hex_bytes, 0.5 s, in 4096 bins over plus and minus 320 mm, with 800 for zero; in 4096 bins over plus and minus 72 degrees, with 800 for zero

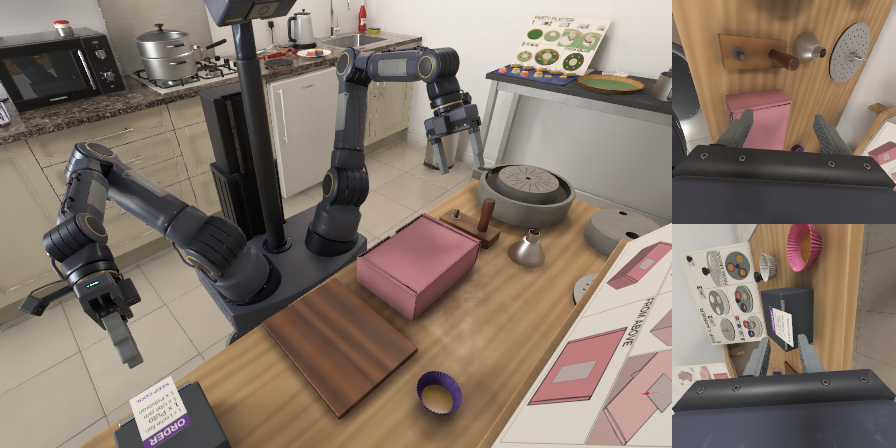R -322 474 313, 55 47 -69, -29 88 37, 36. L 272 385 725, 24 85 -47, 60 -52 -61, 80. Base. Camera 586, -2 60 80, 100 3 0

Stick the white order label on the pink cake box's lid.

7FD80283D800800800ABB80180780580080080044E800800800
